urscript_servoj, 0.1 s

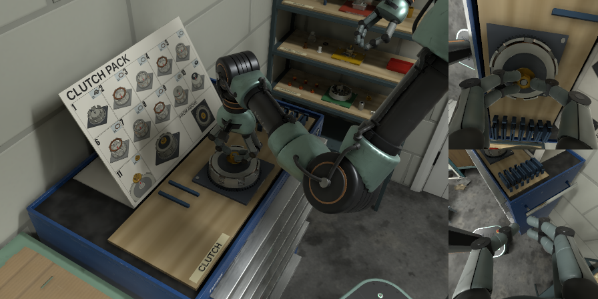R joints 13 13 102 59 -100 24, 489 -139 171, 9 70 -71, 99 -13 0, 12, tips 0 -15 145, 12 14 147, -12 14 146. L joints 0 32 105 33 -102 -144, 412 382 69, 0 0 -100, 89 46 0, 14, tips 0 19 130, 12 -12 131, -12 -12 131. Torso joints 943. Base. Camera -171 843 757, 60 -44 -67, -59 -81 1
servoj([0.2197, 0.2313, 1.7833, 1.0287, -1.7483, 0.4256]) # right
rq_move(231) # right
set_thumb([0.000, -0.015, 0.145]) # right
set_index([0.012, 0.014, 0.147]) # right
set_middle([-0.012, 0.014, 0.146]) # right
servoj([-0.0068, 0.5661, 1.8336, 0.5786, -1.7852, -2.5157]) # left
rq_move(228) # left
set_thumb([0.000, 0.019, 0.130]) # left
set_index([0.012, -0.012, 0.131]) # left
set_middle([-0.012, -0.012, 0.131]) # left
set_torso([0.943])
set_base([0.000, 0.000, 0.0000])

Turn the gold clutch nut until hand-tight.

servoj([-0.0065, 0.5666, 1.8311, 0.5805, -1.7806, -2.0937]) # left
rq_move(208) # left
set_thumb([0.000, 0.023, 0.130]) # left
set_index([0.012, -0.019, 0.131]) # left
set_middle([-0.012, -0.019, 0.131]) # left
set_base([0.000, 0.000, -0.0004])
